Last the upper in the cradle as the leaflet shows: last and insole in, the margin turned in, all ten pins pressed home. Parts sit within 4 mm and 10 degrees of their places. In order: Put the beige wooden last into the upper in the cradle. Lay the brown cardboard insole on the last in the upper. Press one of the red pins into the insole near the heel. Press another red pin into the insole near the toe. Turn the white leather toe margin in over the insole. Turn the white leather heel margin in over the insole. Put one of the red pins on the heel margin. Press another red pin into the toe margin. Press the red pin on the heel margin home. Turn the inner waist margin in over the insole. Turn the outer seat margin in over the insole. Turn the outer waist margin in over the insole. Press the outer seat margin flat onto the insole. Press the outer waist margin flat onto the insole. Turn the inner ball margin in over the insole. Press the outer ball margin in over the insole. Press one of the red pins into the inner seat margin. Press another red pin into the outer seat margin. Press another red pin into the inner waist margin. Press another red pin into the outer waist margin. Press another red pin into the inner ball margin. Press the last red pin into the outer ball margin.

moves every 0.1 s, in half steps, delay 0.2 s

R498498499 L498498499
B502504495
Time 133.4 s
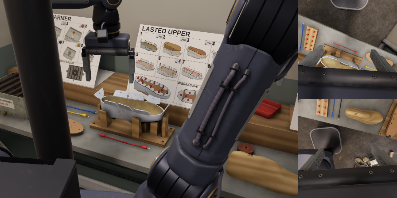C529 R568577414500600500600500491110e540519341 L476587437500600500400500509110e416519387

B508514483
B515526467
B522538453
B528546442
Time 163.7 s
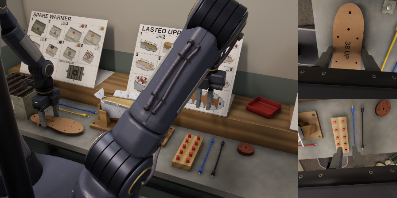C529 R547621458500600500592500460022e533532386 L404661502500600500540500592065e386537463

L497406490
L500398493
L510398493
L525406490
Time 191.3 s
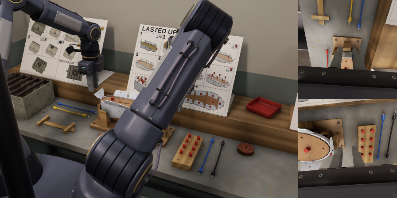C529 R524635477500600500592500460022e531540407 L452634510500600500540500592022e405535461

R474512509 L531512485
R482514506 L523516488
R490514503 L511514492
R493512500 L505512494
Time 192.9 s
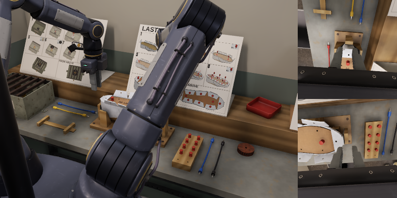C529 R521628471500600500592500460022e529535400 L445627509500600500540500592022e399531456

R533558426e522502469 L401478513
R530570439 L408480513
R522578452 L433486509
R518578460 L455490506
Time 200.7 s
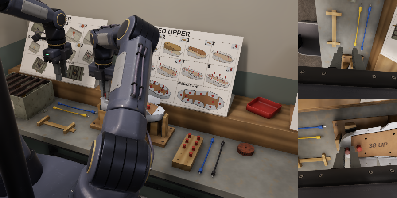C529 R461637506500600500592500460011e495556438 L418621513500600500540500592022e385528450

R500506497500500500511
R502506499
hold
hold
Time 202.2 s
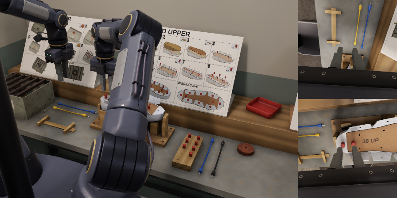C529 R466628502500600500592500460022e502549432 L422622512500600500540500592022e389528451

R588498434 L596508482
R585498436 L593508482500498500500
R586498435 L596510482
R585498433 L591514483
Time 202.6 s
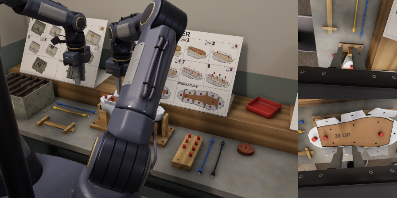C529 R486627487500600500592500460022e515540419 L444624508500600500540500592022e399530455

R583500434 L580518484
R586498435 L553524488
R585498436e538486437 L522524496
R585502436e536488437 L503516498
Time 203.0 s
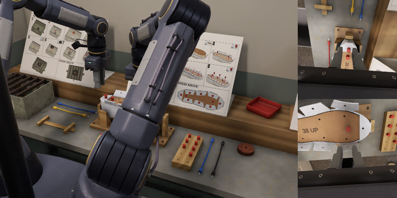C529 R505627473500600500592500460022e524534405 L461628505500600500539500592022e409534458

R585508436e529490442
R580522440
R576538442
R568554448
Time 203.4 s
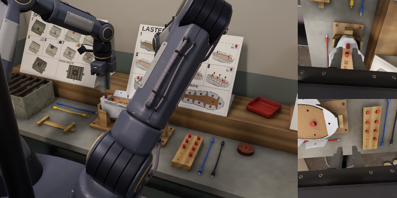C529 R520629461500600500592500460022e530532392 L461630505500600500539500592022e410535459

R563566451
R553576457
R543576464
R526562478
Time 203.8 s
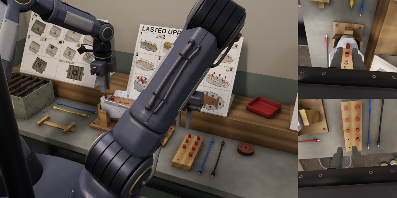C529 R534641451500600500592500460022e535534389 L461630505500600500539500592022e410535459

R511540492
R500520497
hold
R497498500
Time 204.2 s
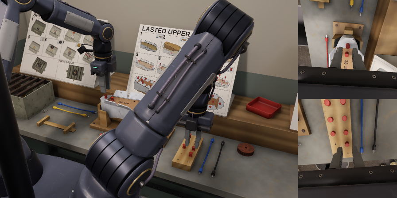C529 R540653447500600500592500460022e539538392 L461630505500600500539500592022e410535459

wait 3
R497498500
R496498501 L497500500
hold
hold
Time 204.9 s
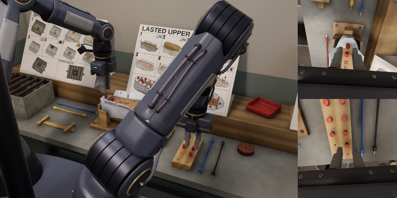C529 R539653447500600500592500460022e539538393 L461630505500600500540500592022e410535459

hold
R499508498 L499512498
R499518498 L497526500
R499528498 L497534500
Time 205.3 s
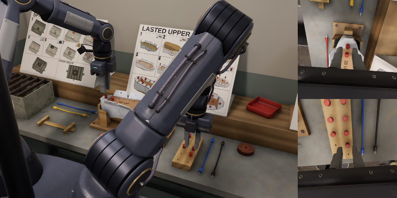C529 R539654447500600500592500460022e539538393 L461631505500600500540500592022e410535459

R498532497 L498532501
R498530497 L497520500
R499522498
R499510498
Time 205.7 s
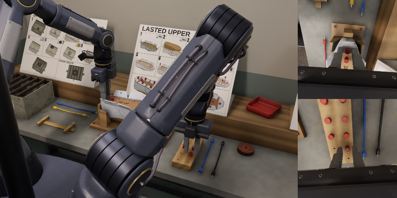C529 R539661447500600500592500460022e540541397 L461638506500600500540500592022e412537461

hold
hold
R499498498500500500478 L499498498500500500478
hold
hold
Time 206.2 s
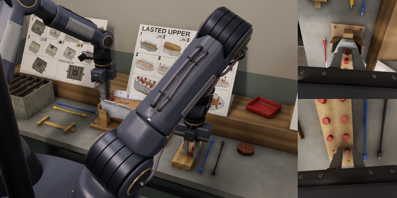C529 R539662447500600500592500460022e540542398 L461638506500600500539500592022e412537461

L499500498
hold
hold
hold
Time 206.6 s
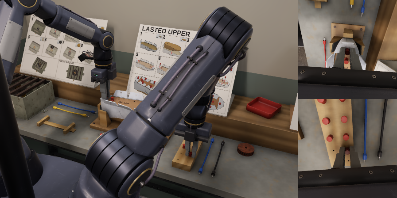C529 R539662447500600500592500460011e541542398 L461638506500600500540500592011e412537461

hold
R499484498
R497464500
R494436505e491476467
R488416514
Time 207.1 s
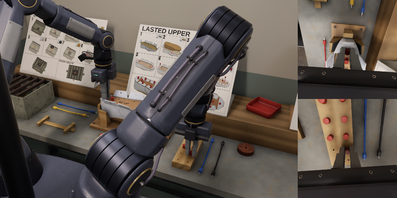C529 R539657447500600500592500460011e540540396 L461638506500600500540500592011e412537461

R478410528
R465412543
R457418549
R453418554
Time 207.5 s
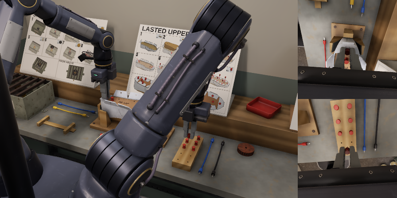C529 R535641453500600500592500460011e535534390 L461638506500600500539500592011e412537461

R450428561
R445440567
R441462572
R437484576
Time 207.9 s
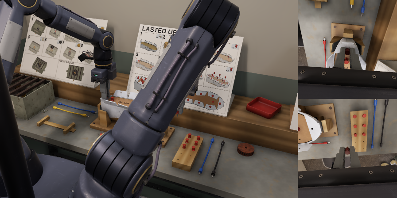C529 R525625466500600500592500460011e530533395 L461638506500600500540500592011e412537461

R443512571
R452532557
R474538532
R490536510
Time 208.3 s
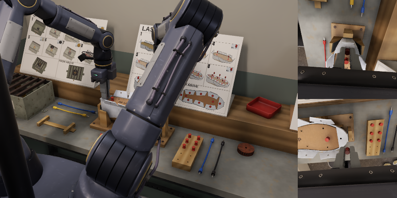C529 R513627481500600499592500460011e526538409 L461638506500600500540500592011e412537461

R500520500
R500506497
hold
hold
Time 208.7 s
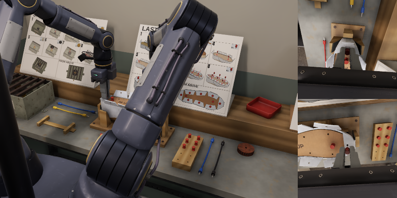C529 R512632482500600500592500460011e526540412 L461638506500600500540500592011e412537461

R499508498e508508504
R498516497
R499522496
R500520497
R500512497
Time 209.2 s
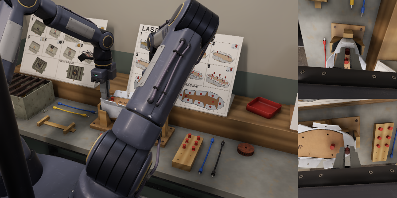C529 R512634482500600500592500460011e527542413 L461638506500600500539500592011e412537461

hold
hold
hold
hold
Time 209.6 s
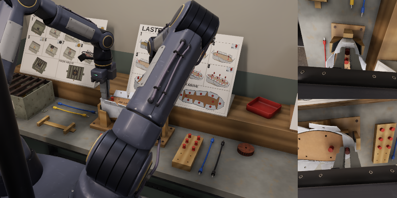C529 R512636482500600500592500460011e527542414 L461638506500600500539500592011e412537461

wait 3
R500518497
R500534497 L499502498
R499528496 L499512498
L499526498
L500526500
